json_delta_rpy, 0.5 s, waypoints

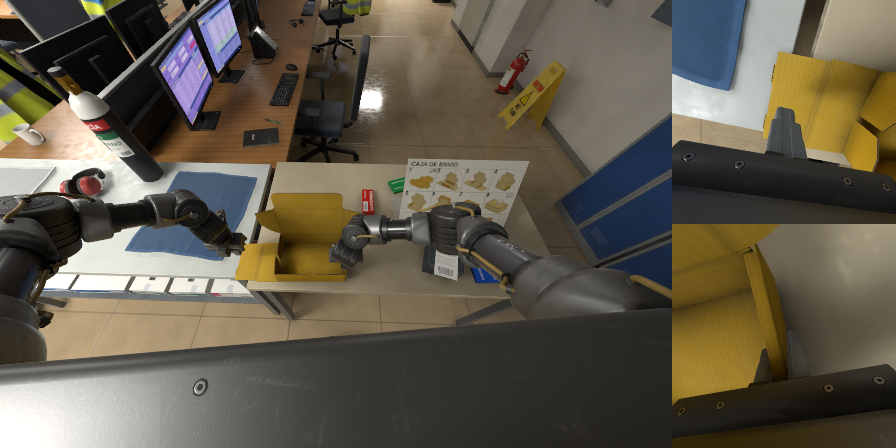R 473 -65 22, 34 -3 -94, -9 -100 0, 9. L 498 315 79, 11 -2 -99, -9 -100 0, 0. Base. Head -4 57. Camera 117 -5 813, 54 -4 -84, -8 -100 0

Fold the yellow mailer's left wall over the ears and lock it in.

{"right": {"position": {"x": 2.6, "y": 0.2, "z": -6.0}, "rotation": {"roll": 0.0, "pitch": -2.0, "yaw": -0.5}, "grip": 0.00}, "left": {"position": {"x": 17.2, "y": 36.2, "z": -26.4}, "rotation": {"roll": 0.6, "pitch": 6.5, "yaw": 0.0}}}
